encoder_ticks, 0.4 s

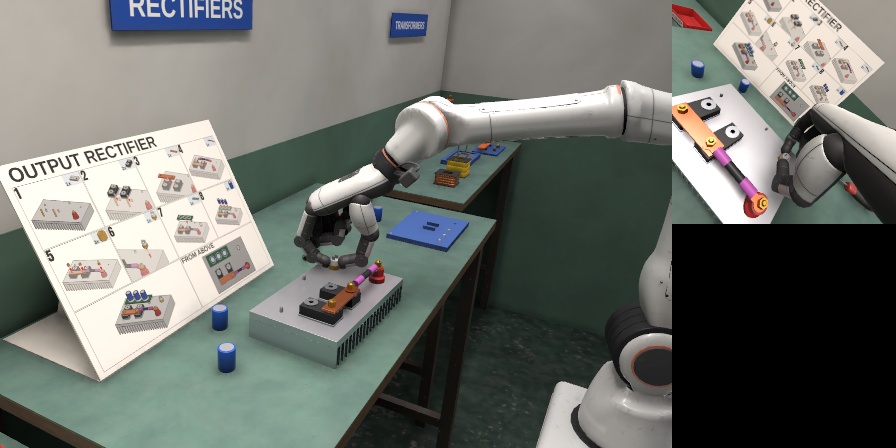R joints -13 -8 110 -9 49 -19, 569 151 49, 0 0 -100, 95 30 0, 1, tips 24 49 154, 26 81 157, 9 62 94, -14 58 84, -30 58 76. Torso joints 256. Base. Camera 155 951 476, 43 -83 -36, -87 -48 6
1901,1953,3296,1951,2600,1829,1,24,49,154,26,81,157,9,62,94,-14,58,84,-30,58,76,256,0,0,2048

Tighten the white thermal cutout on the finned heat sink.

1826,1951,3296,1688,2648,2227,0,25,56,151,28,72,153,9,63,89,-15,60,80,-31,59,72,256,0,0,2048
